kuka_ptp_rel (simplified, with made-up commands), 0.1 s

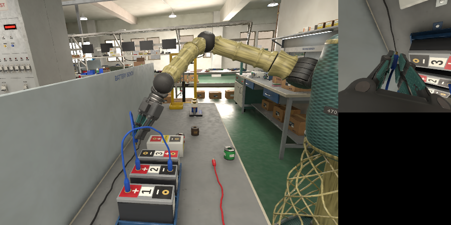R joints 121 45 46 100 -98 -42 24, 890 -278 159, 54 8 -84, -50 83 -24, 15. Torso joints 620. Base. Camera 993 425 460, -31 -90 -29, -94 33 -4

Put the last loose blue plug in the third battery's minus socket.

PTP_REL {A1 -0.49, A2 0.78, A3 1.55, A4 1.00, A5 1.28, A6 0.73, A7 0.49}
GRIP(0.0)
